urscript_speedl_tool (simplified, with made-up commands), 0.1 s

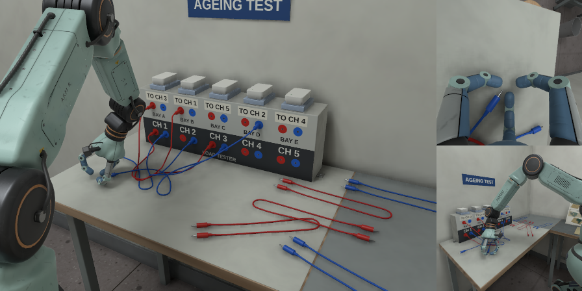R -376 537 927, -49 87 -1, -45 -24 86, 26, tips 0 -21 133, 18 11 132, -18 10 133. Base. Camera 546, -1 43 90, 100 3 0

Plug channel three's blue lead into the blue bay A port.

speedl(in_tool([0.012, -0.022, -0.059, -0.14, 0.28, 0.01]), a=5)
rq_move(209)
set_thumb([0.000, 0.000, 0.000])
set_index([0.000, 0.000, 0.000])
set_middle([0.000, 0.000, 0.000])
set_base([0.000, 0.000, 0.00])
